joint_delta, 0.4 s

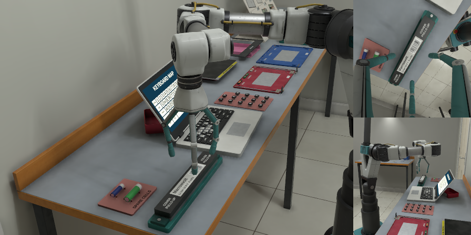R joints 101 38 -88 113 95 -93 -50, 564 -96 110, 0 0 -100, -58 81 0, 107, tips 0 -60 200, 52 30 200, -52 30 200. Torso joints 266. Base. Camera 1004 758 697, -38 -81 -44, -89 45 -5

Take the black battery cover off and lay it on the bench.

R479504489499473515489501t500499500i501501500m499501500 B500500500
